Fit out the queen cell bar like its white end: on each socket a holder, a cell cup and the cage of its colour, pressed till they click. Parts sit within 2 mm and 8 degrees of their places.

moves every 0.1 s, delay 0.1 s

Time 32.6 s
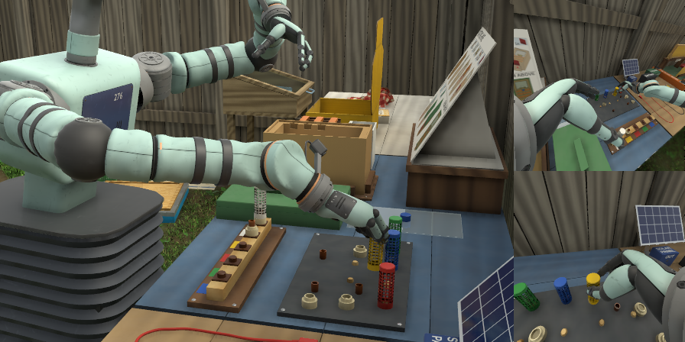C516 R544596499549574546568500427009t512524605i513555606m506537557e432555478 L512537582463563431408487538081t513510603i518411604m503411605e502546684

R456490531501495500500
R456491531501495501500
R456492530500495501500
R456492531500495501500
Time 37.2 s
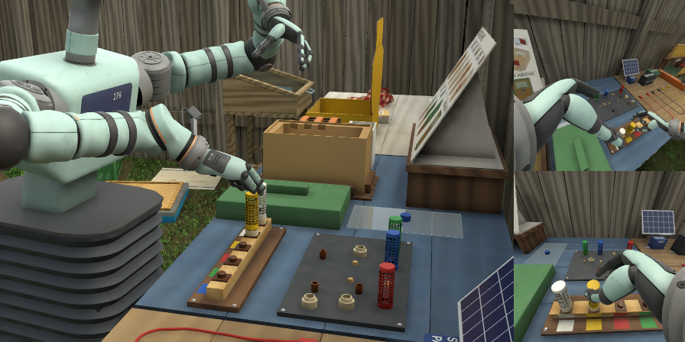C516 R498588532543573553579498439017t513519604i513560605m506536562e410549469 L512537582463563431408487538081t513510603i518411604m503411605e502546684

hold
Rt500504500i500495500
Rt500510500i501490500
Rt500508500
Rt500501500i500499500m500500499
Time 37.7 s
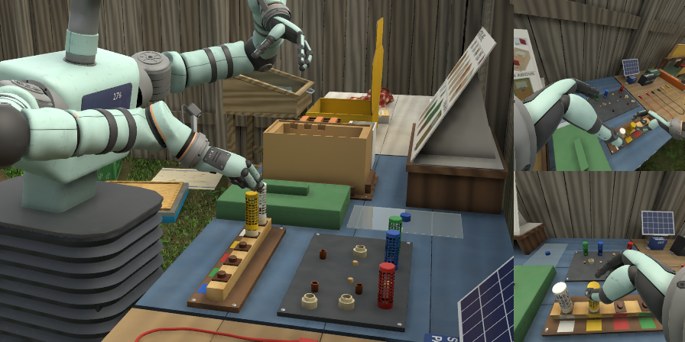C516 R498588532543573553579498439008t513524604i513554605m506536562e410549469 L512537582463563431408487538081t513510603i518411604m503411605e502546684

Rt500499500i500499500m499500500
Rt500502500i500497500
hold
Rt500504500
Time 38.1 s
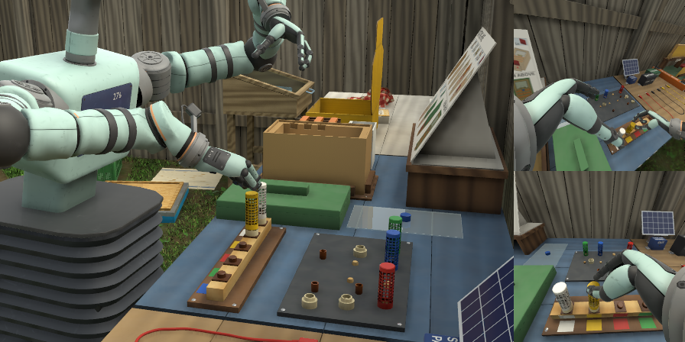C516 R498588532543573553579498439004t513527604i513550605m505536562e410549469 L512537582463563431408487538081t513510603i518411604m503411605e502546684

Rt500501500
Ri500498500m500500499
R500501500i499500500m501500500
R500505500t500501500i500499500m500500499
R499508501i500501500m500500501
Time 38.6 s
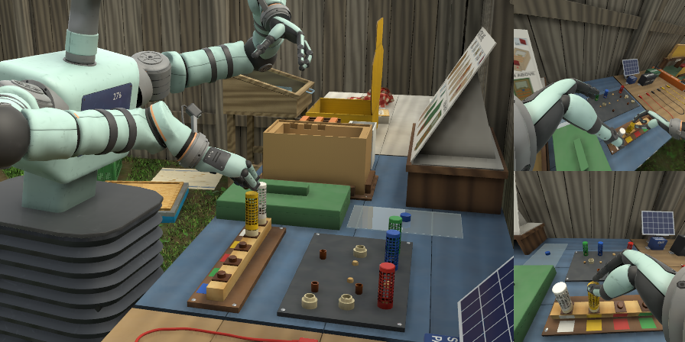C516 R498589532543573553579498439002t513528604i513548605m505536562e411549469 L512537582463563431408487538081t513510603i518411604m503411605e502546684

R498509501i500499500m500501500
R499511501m500500499
hold
R499508501
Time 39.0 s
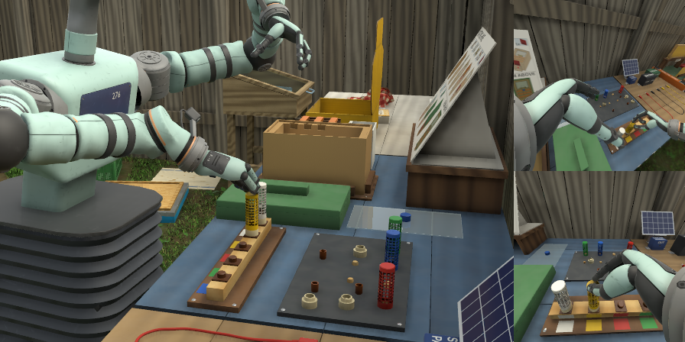C516 R498590532544573553579496439002t514528604i515548605m505537561e410551469 L511537582463563431408487538081t513510603i518411604m503411605e502546684

R499504501i499499500m500500499
R499500502t499500500i499500500
R499497502t499496500i498505500m500500501
R499495502t499492500i498511500m500500502
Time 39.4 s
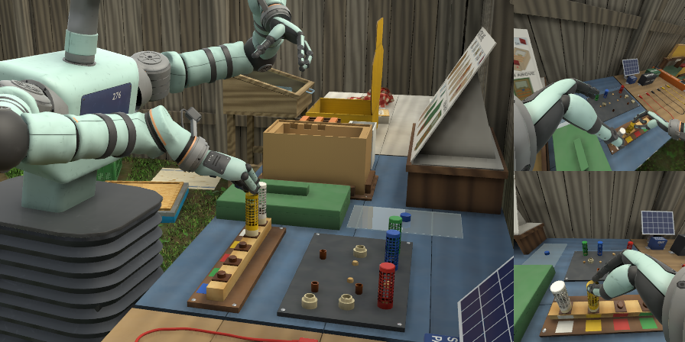C516 R498590532543573553579498439002t513528604i514548605m505537560e410550469 L512537582463563431408487538081t513510603i518411604m503411605e502546684

Rt500491500i499512500e501495500
R498500501t500494500
R498507500
R499509500
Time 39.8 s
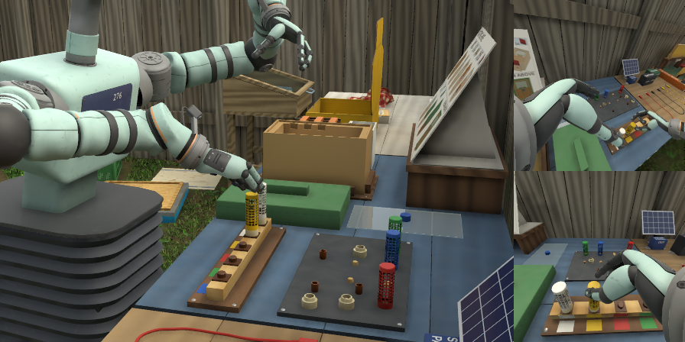C516 R498590532543573553579498439016t513519604i513559605m505537562e411550469 L512537582463563431408487538081t513510603i518411604m503411605e502546684

R500508500
R499505500
R499502501
R499499501
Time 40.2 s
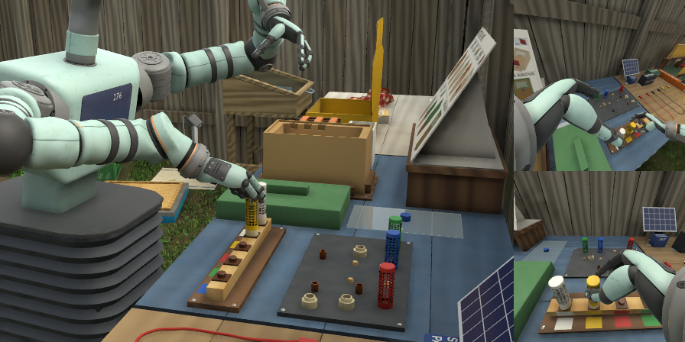C516 R498593532543573553579498439017t513519604i513560605m505537562e411552469 L512537582463563431408487538081t513510603i518411604m503411605e502546684

hold
Rt500505500i500496500
hold
Rt500505500i500495500
Rt500504500i500495500
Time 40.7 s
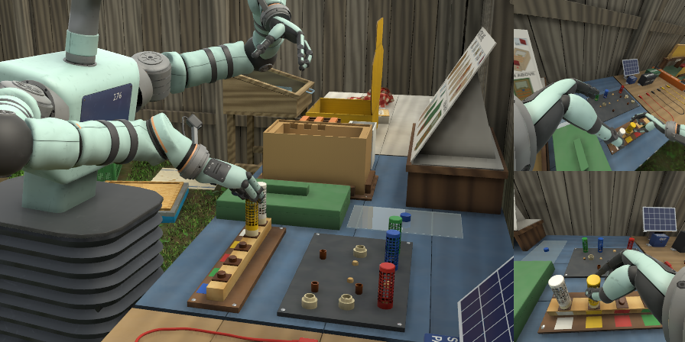C516 R498593532543573553579498439012t513522604i513557605m505537562e411552469 L512537582463563431408487538081t513510603i518411604m503411605e502546684

Rt500499500i500495500
Rt500502499i500498499
Ri500499499m500500499
R499497501m500500498
R499496501t500502500
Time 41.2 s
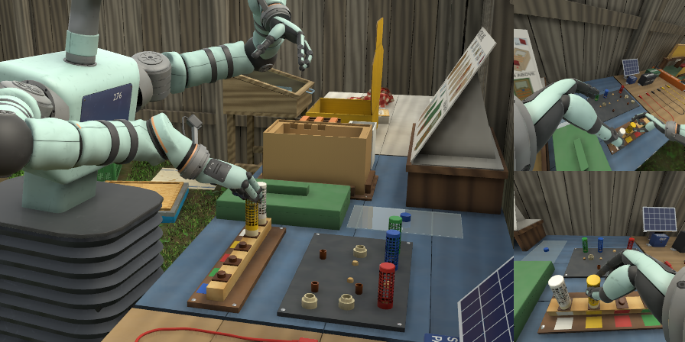C516 R498593532542573553579498439011t512522604i513556605m505537561e411551469 L512537582463563431408487538081t513510603i518411604m503411605e502546684

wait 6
Rt500501500i500499500
Rt500499500i500501500
hold
Rt500498500i500502500
Rt500498500i500503500
Rt500496500i500503500
Rt501497500m500500501
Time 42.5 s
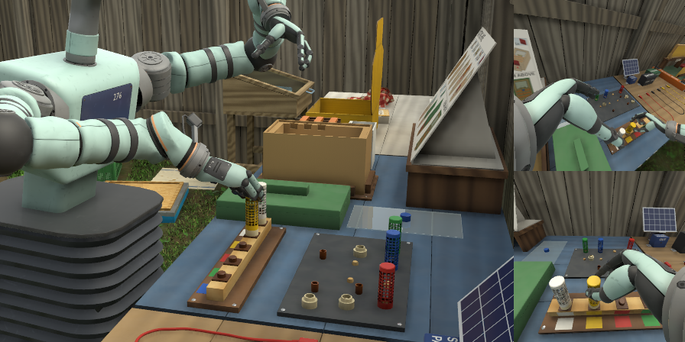C516 R498593532543573553579498439015t512520605i513558605m505537560e411551469 L512537582463563431408487538081t513510603i518411604m503411605e502546684

Rm500500502
R499494500t501498500i500503500
R499486500t500498500
R508483498
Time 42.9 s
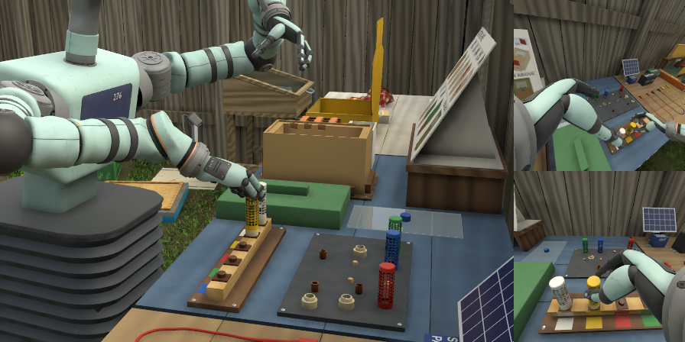C516 R498591532543573553579498439019t513517605i513561605m505537562e411550469 L512537582463563431408487538081t513510603i518411604m503411605e502546684

R525485494
R537495490500501501500
R543508489e529507510
R544518488499501501500
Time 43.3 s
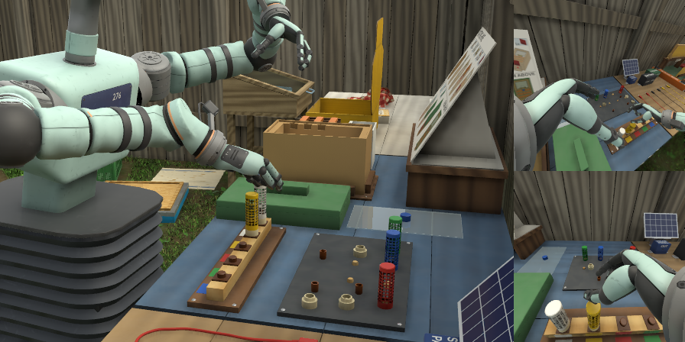C516 R510588529542574553579499439021t513516605i513562605m505537562e419550472 L512537582463563431408487538081t513510603i518411604m503411605e502546684

R543522488
R541525489499501500500
R540527488499502500500
R537526489
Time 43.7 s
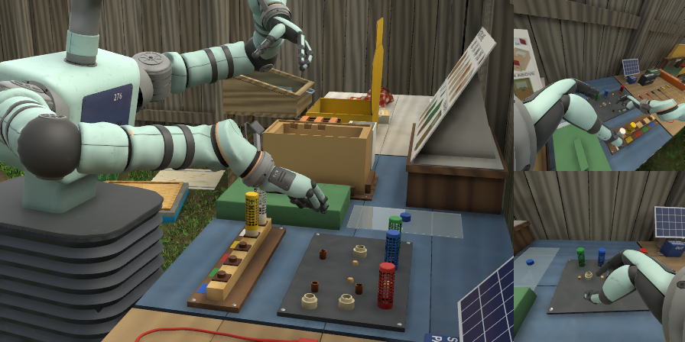C516 R530598524541575552579500438021t513516605i513562605m505537562e431557478 L512537582463563431408487538081t513510603i518411604m503411605e502546684

R533525491499501500500
R524520493e520511516
R514514496
R506507498
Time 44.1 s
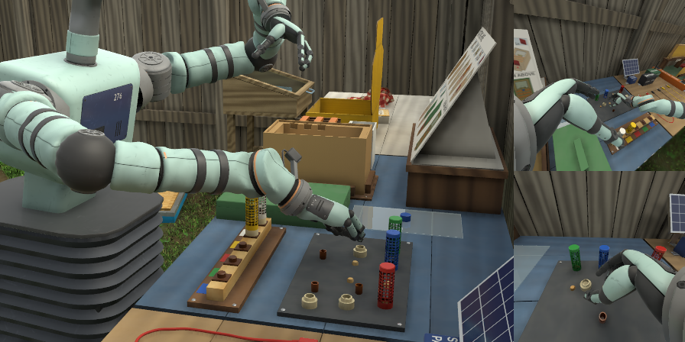C516 R543608520541575552578500438021t513516605i513562605m505537562e439562483 L512537582463563431408487538081t513510603i518411604m503411605e502546684

R501503499500501500500
hold
hold
hold
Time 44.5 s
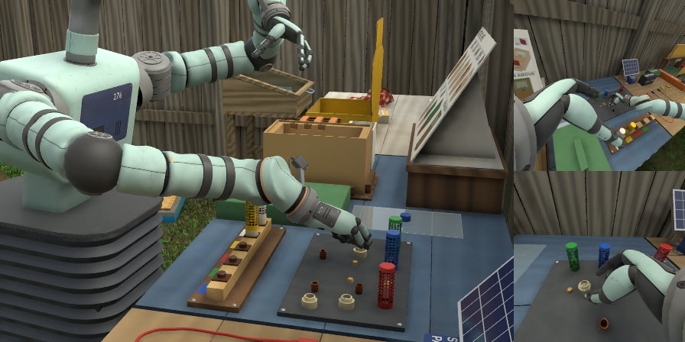C516 R544610520541575551578500437021t513516605i513562605m505537562e440563484 L512537582463563431408487538081t513510603i518411604m503411605e502546684

R503506505
R507512510
R506511510
R504508506
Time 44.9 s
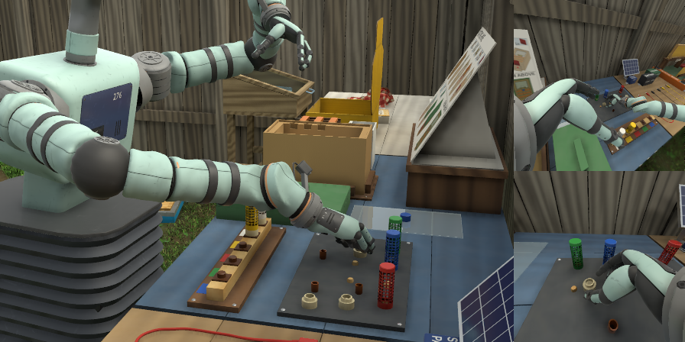C516 R547614523541575551578500437021t513516605i513562605m505537562e442566487 L512537582463563431408487538081t513510603i518411604m503411605e502546684

R501504503
hold
hold
Rt500504500i500498500
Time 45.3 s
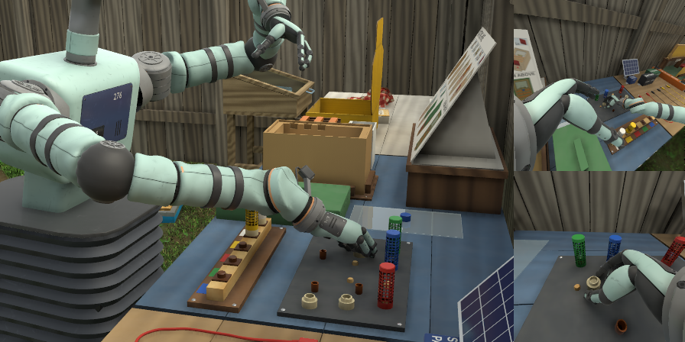C516 R547616523542575551578500437021t513516605i513562605m505537562e443567488 L512537582463563431408487538081t513510603i518411604m503411605e502546684

Rt500506500i500495500
Rt500506500
Rt500506500i500495500
Rt500505500i500495500
Rt500505500i500495500
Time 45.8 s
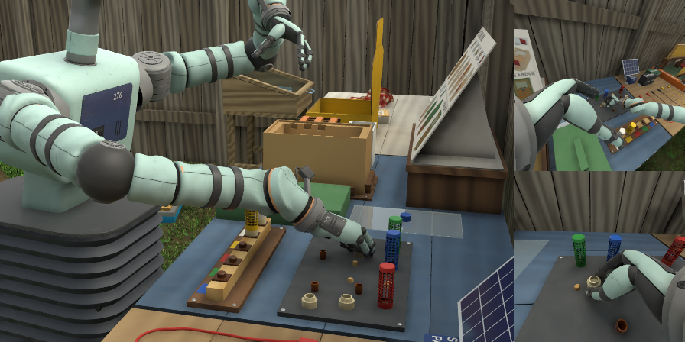C516 R547616523542575551578500437012t513523605i513557605m505537562e443567488 L512537582463563431408487538081t513510603i518411604m503411605e502546684

Rt499502499i500497499
Rt500506498i501494498m500500498
R498497500m500500497
R496492500t501508498i501493499
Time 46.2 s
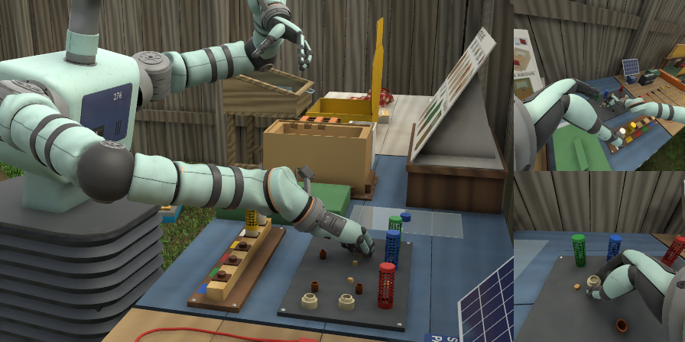C516 R547616523542575551578500437010t513523605i513556605m505537561e443567488 L512537582463563431408487538081t513510603i518411604m503411605e502546684

R492486499t500508498m500500497
R476485497500501500500
R460486496500503500500t500505499i500495499m500500497
R452488495500503500500t500504499i500496499e468492476
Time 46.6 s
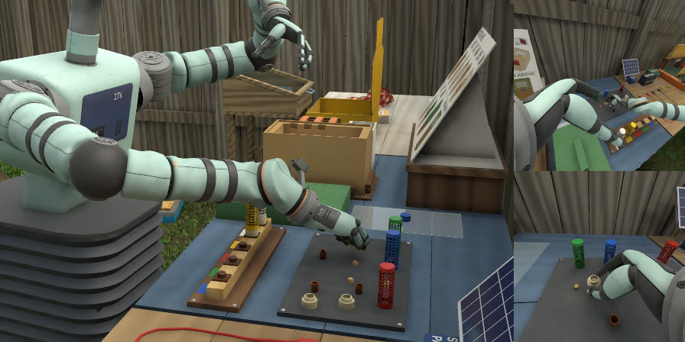C516 R540611522542575550577500436009t513524604i513556606m505537558e435565481 L512537582463562431408487538081t513510603i518411604m503411605e502546684

R451491495500502500500t501505499i501495498e467491478
R452492495501502500500i501494499e467492481
R452493495501503501500t501506499i501493499
R451494496500503501500t501507498i501493498m500500499
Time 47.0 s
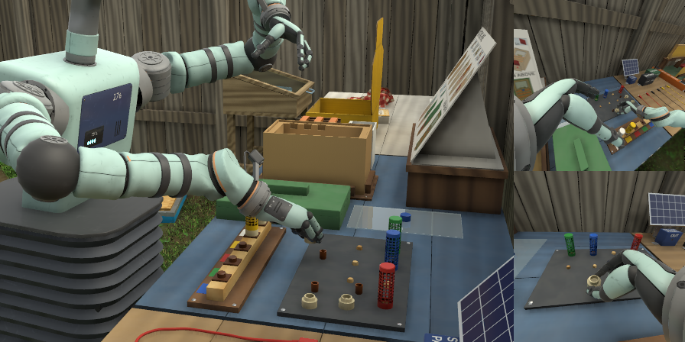C516 R519607520545575549574499432010t513524604i513556605m505537556e420561472 L512537582463563431408487538081t513510603i518411604m503411605e502546684

R452494496500502500500
R456495496500502500500m500501499
R462497496500502501500m500501499
R474500498
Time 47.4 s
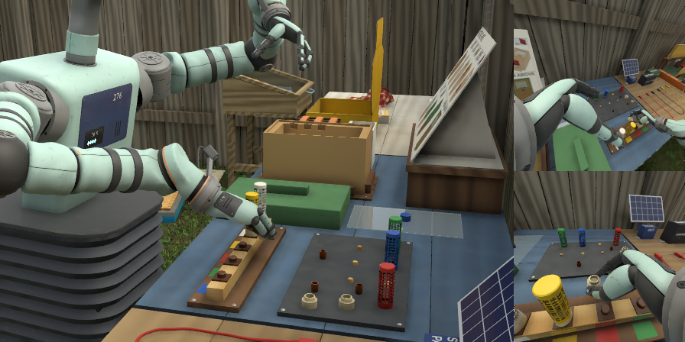C516 R500605518547575546571499429010t513524604i513555605m505537555e405557468 L512537582463563431408487538081t513510603i518411604m503411605e502546684

R485501499
R493500500t500506499i500494499
Rt500504499i500496499m500499501
hold
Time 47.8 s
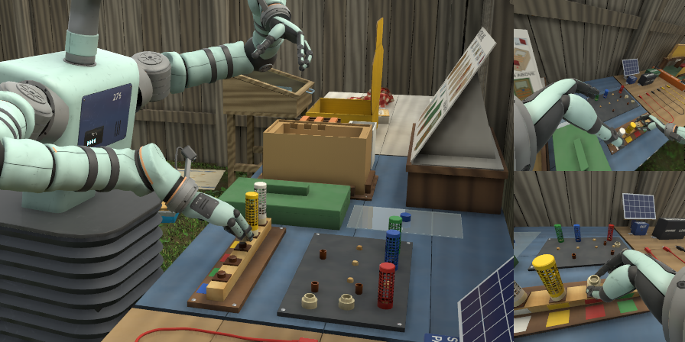C516 R494606517547575546570500429010t513524604i513556605m505538555e402556467 L512537582463563431408487538081t513510603i518411604m503411605e502546684

Rm500499502
hold
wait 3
R499501501
R499502501
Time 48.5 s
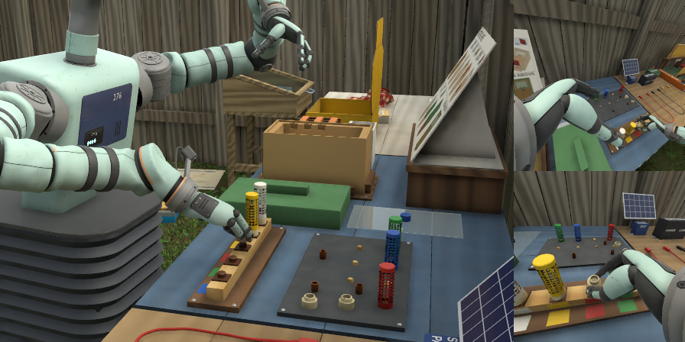C516 R494606518547575546571500429010t513524604i513556605m505536556e402557467 L512537582463563431408487538081t513510603i518411604m503411605e502546684

R499502501
R499502500e503500501
hold
hold
